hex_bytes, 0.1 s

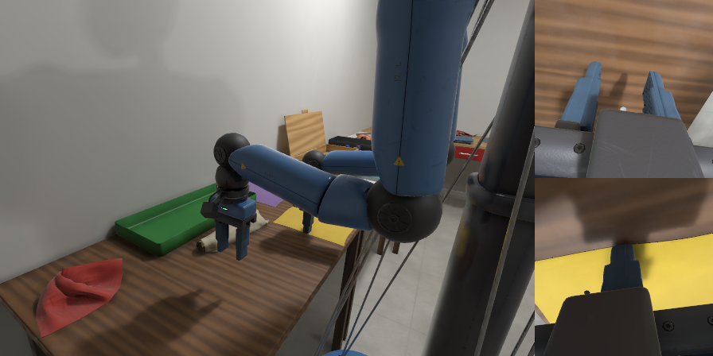R 150 442 813, 0 100 0, -84 0 54, 0. L -64 354 544, 0 100 -1, 84 0 -54, 44. Base. Camera 456, 1 32 95, 100 -4 0

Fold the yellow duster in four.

8627F8801800800800FF5800800800800800800890800800800
